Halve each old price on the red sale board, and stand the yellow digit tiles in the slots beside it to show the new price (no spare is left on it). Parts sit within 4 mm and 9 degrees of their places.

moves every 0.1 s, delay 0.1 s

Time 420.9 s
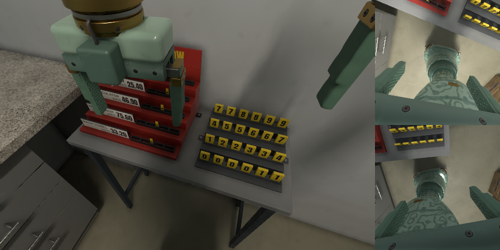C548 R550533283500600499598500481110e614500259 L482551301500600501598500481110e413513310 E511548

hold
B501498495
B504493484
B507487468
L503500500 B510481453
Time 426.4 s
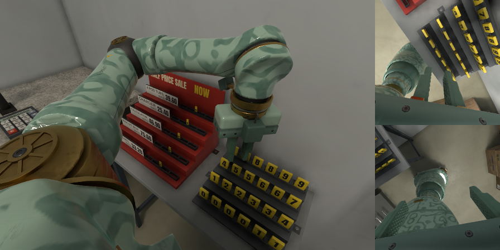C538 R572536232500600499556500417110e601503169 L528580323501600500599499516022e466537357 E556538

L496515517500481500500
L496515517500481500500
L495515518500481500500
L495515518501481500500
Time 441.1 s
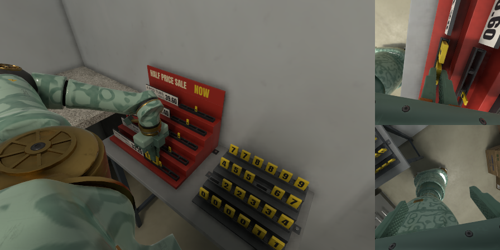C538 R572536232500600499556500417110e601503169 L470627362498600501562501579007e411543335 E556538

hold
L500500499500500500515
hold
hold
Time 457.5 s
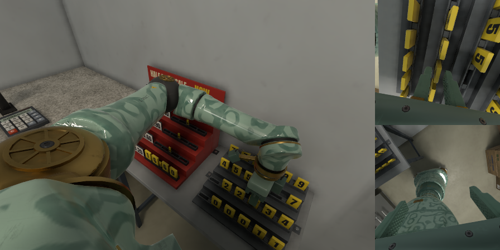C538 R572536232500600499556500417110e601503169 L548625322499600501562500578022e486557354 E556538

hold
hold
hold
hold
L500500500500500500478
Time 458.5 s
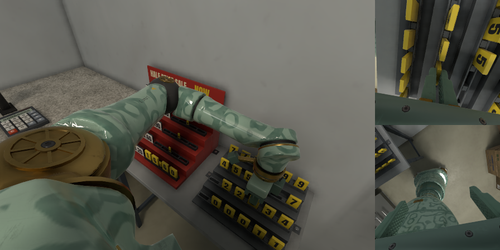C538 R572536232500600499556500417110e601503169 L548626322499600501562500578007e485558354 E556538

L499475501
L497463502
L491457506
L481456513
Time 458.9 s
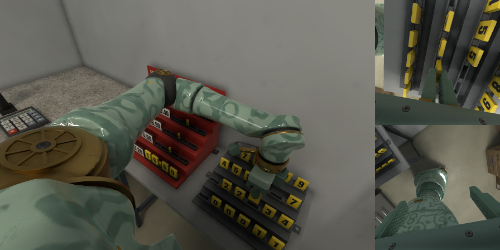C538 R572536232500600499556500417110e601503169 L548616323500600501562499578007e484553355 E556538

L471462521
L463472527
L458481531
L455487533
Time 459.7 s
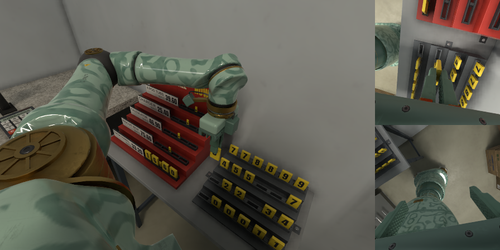C538 R572536232500600499556500417110e601503169 L517595345500600500562500578007e446542355 E556538

L454503533501500500500
L454506533
L455509533
L456511534e470503481
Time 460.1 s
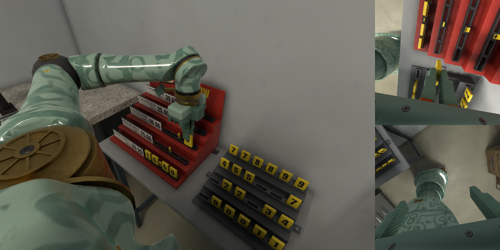C538 R572536232500600499556500417110e601503169 L498596359500600501562499578007e427543347 E556538

L457514533e474505483
L458518532
L464523528
L473528521
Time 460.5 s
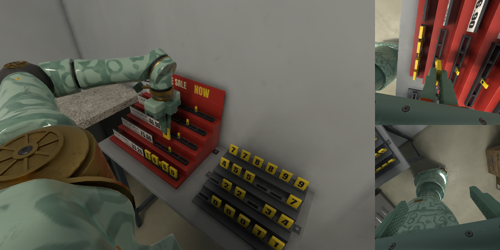C538 R572536232500600499556500417110e601503169 L479602372500600500562500578007e415544339 E556538

L484527512
L493521505
L498513501
L500506500
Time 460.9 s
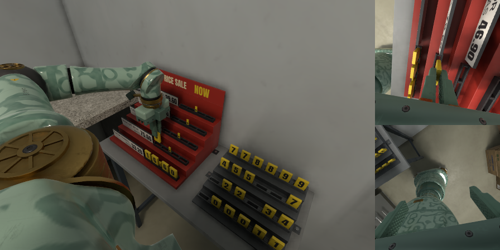C538 R572536232500600499556500417110e601503169 L471613378499600501562500578007e414544337 E556538

hold
hold
hold
L500504499
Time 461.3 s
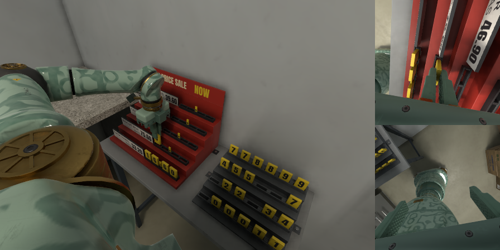C538 R572536232500600499556500417110e601503169 L471615379499600501562500578007e414544337 E556538

L500508500
L500510500
L500509500
L500505499
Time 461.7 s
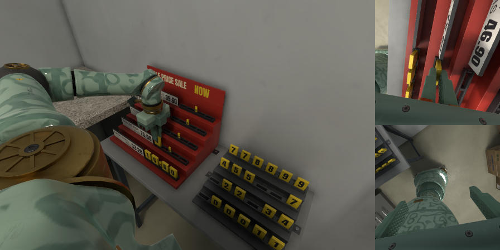C538 R572536232500600499556500417110e601503169 L471619379499600501563500578007e415544338 E556538

hold
hold
L500500500
L500500500500500500515
hold
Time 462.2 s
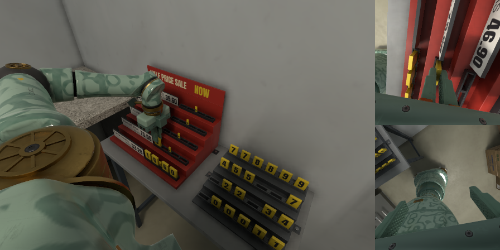C538 R572536232500600499556500417110e601503169 L471619379499600501562500578007e415544338 E556538

hold
hold
L500498500
L500491500
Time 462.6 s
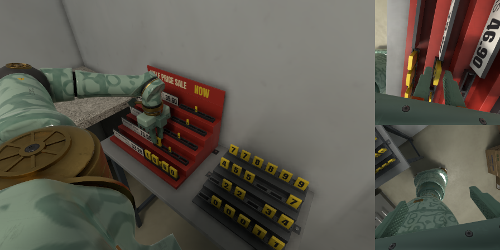C538 R572536232500600499556500417110e601503169 L471620379499600501562500578022e415544338 E556538

L500481499
L505469498e497501498
L511462497e503501502
L523465495
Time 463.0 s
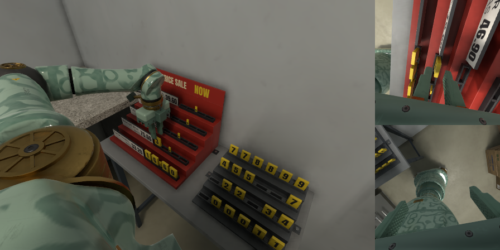C538 R572536232500600499556500417110e601503169 L472612378499600501562500578022e414544337 E556538

L535472493
L543482492
L546491492
L548495491
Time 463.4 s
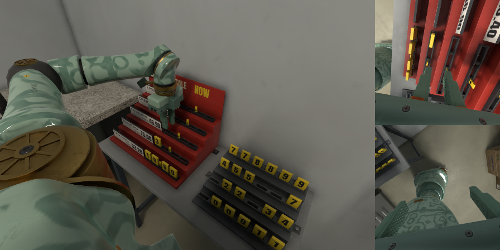C538 R572536232500600499556500417110e601503169 L485600376499600501562500578022e421543343 E556538

L549496491
L549496491
L548496490
L547495490
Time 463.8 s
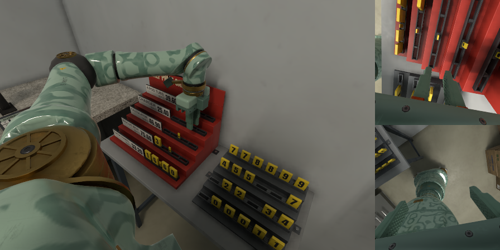C538 R572536232500600499556500417110e601503169 L506598373499600501562500578022e438543352 E556538

L548496490
L547499491
L545504491e543498505
L539517492
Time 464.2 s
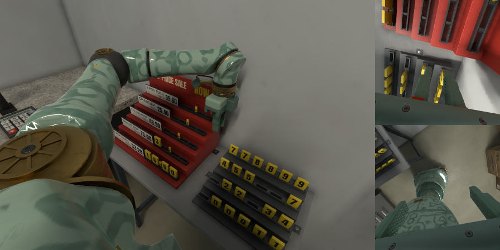C538 R572536232500600499556500417110e601503169 L527597369499600501562500578022e457542357 E556538

L530530494
L517538496
L506538498
L500531500
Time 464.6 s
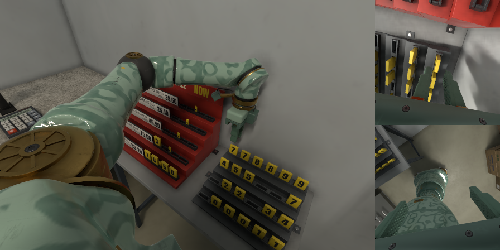C538 R572536232500600499556500417110e600503169 L540608366499600501562500578022e470546357 E556538

L499520500
L499509500
hold
hold
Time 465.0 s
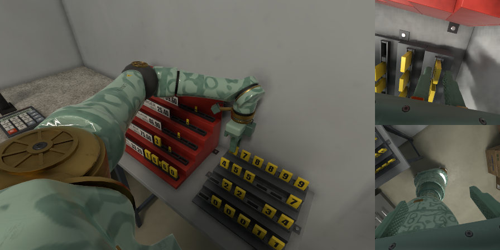C538 R572536232500600499556500417110e600503169 L541617366499600501562499578022e471550357 E556538

hold
L500500500
L500500500500500500478
hold
hold
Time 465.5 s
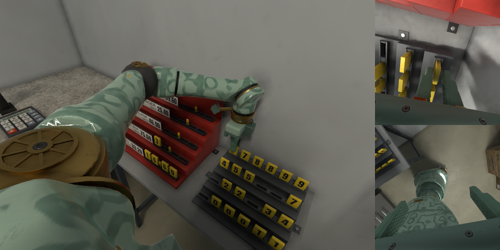C538 R572536232500600499556500417110e600503169 L541617366499600501562499578008e471550357 E556538

hold
L500498500
L500491500
L498482500
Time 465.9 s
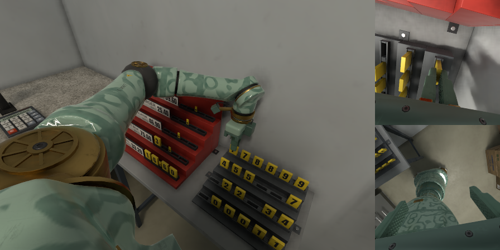C538 R572536232500600499556500417110e601503169 L541617366499600501562499578007e471550357 E556538

L491472501
L480468502
L466472503
L455479505
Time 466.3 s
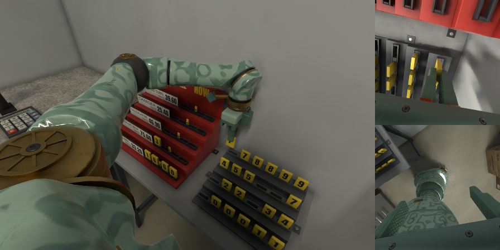C538 R572536232500600499556500417110e600503169 L535605367500600502562499578007e466545357 E556538

L450483506
L449485506
L448485505
L449485505
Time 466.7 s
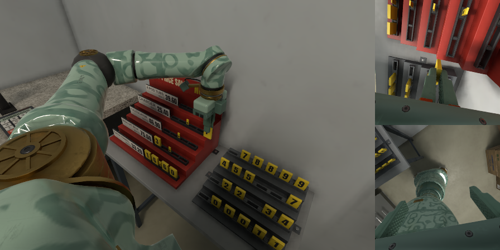C538 R572536232500600499556500417110e601503169 L514598369500600502562499578007e446542355 E556538

L449485505
L449486506
L449492506
L451502506
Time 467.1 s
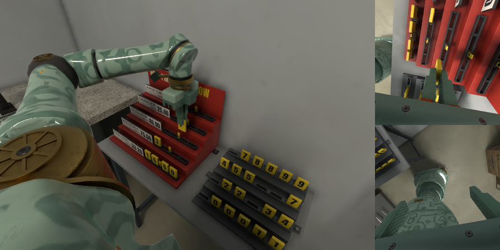C538 R572536232500600499556500417110e601503169 L492592371500600501562499578007e427542347 E556538

L463521504
L477538503
L490544502
Re500500501 L497540500e500505500
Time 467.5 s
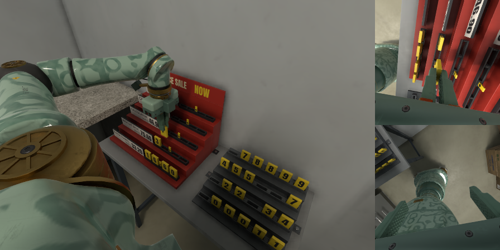C538 R572536232500600499556500417110e601503169 L479603373499600501562500578007e416543339 E556538

L500529499e502504502
L500518500e502502502
L500510500e501500501
Le500500501
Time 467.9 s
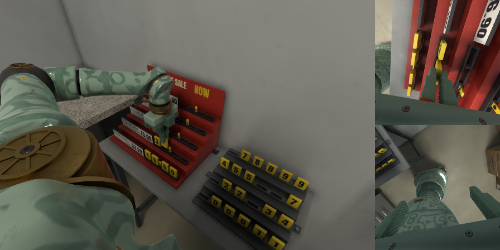C538 R572536232500600499556500417110e601503169 L478615373499600501562500578007e416545340 E556538

L500499500
hold
L500500499
L500504499
L500508499
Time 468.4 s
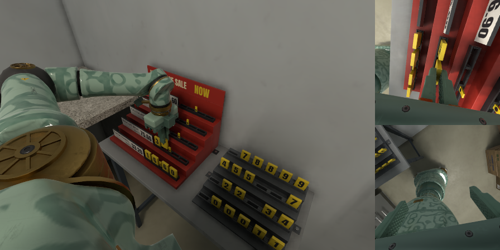C538 R572536232500600499556500417110e601503169 L478615373499600501562500578007e417545340 E556538

L500510500
L500509500501500500500
L500505500
hold
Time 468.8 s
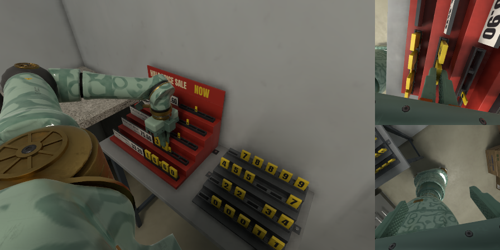C538 R572536232500600499556500417110e601503169 L478619372499600502562499578007e417545340 E556538

hold
L500500500500500500515
hold
hold
hold
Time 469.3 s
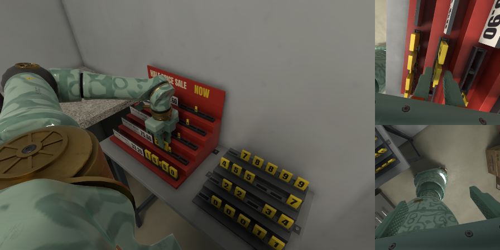C538 R572536232500600499556500417110e601503169 L479620373499600502563499578022e417545340 E556538

L499498499
L499491499
L500481500
L503469499
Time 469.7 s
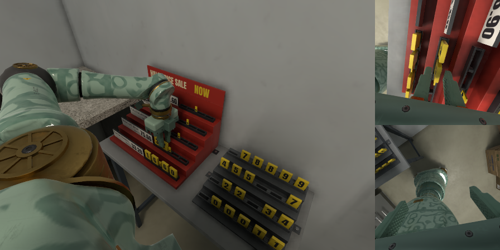C538 R572536232500600499556500417110e601503169 L478617372499600502563499578022e417545340 E556538

L508461497
L521464493
L534473490
L543484489
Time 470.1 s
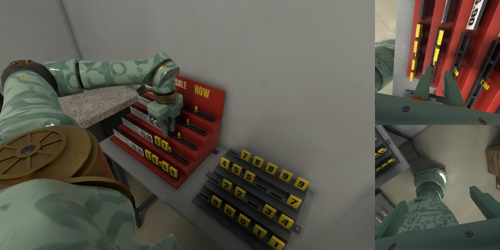C538 R572536232500600499556500417110e601503169 L485603371499600502562499578022e418544341 E556538

L547491488
L548495487
L548496487499500500500
L548496488e544494517
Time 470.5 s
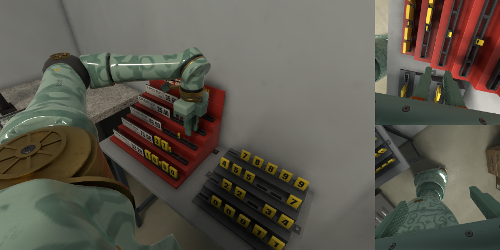C538 R572536232500600499556500417110e601503169 L505599366499600502562499578022e433543350 E556538

L548496487
L548495487
L547496487
L547496487
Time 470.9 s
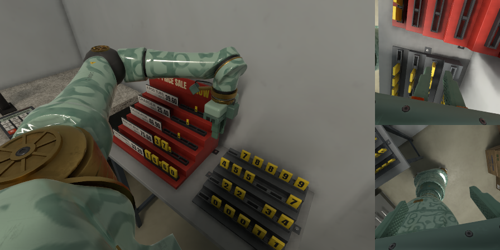C538 R572536232500600499556500417110e601503169 L526597361499600501562500578022e452541356 E556538

L547497487
L548499487
L546504487
L539518489
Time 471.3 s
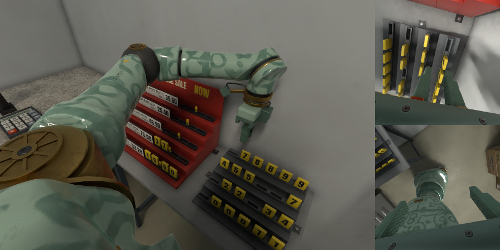C538 R572536232500600499556500417110e601503169 L547597356499600501562500578022e473540357 E556538

L530531492
L517539496
L506539499500500499500
L500531500
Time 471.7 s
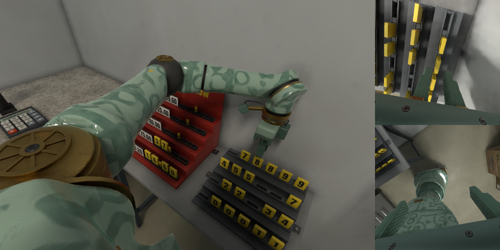C538 R572536232500600499556500417110e601503169 L558610353499600501562500578022e487545355 E556538

L499520500
L499509500
L499502500
hold
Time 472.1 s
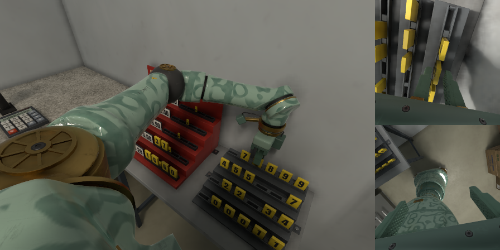C538 R572536232500600499556500417110e601503169 L558618353499600501562499578022e487550354 E556538

hold
hold
L500500500500500500478
hold
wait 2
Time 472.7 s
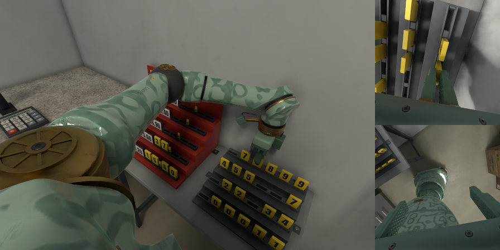C538 R572536232500600499556500417110e601503169 L558618353499600501562499578007e487551354 E556538

L499498499
L499491499
L499481500
L498468500
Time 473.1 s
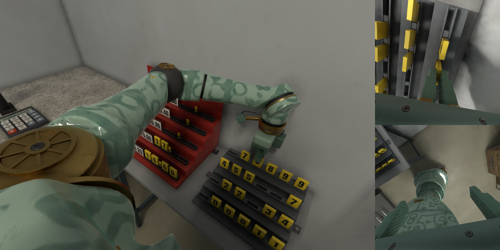C538 R572536232500600499556500417110e601503169 L558615353499600501562499578007e487550354 E556538

L493459500
L480458500
L467464501
L455477502
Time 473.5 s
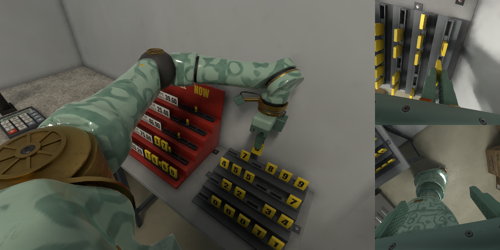C538 R572536232500600499556500417110e600503169 L552599353500600502562499578007e482542356 E556538

L447490502
L444498503
L445501504
L445505507
